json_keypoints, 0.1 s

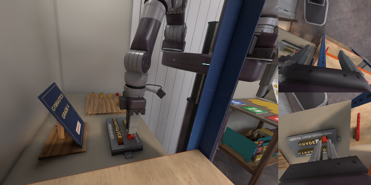R 446 5 916, 0 -1 -100, 30 95 -1, 19. L 269 209 1111, 0 0 -100, 0 100 0, 94. Base. Camera 672 307 1166, -60 -74 -30, -79 60 11
{"right": {"points": [446.2, 6.1, 1036.1, 439.7, -13.2, 916.2, 451.6, 24.0, 916.0]}, "left": {"points": [268.7, 208.8, 1230.8, 269.1, 265.9, 1110.8, 269.1, 151.9, 1110.8]}, "base": [0.0, 0.0, 0.000]}

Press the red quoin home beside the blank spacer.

{"right": {"points": [447.4, 5.8, 1034.3, 441.0, -13.6, 914.4, 452.8, 23.7, 914.1]}, "left": {"points": [268.6, 208.6, 1230.8, 269.0, 265.8, 1110.9, 269.0, 151.8, 1110.7]}}
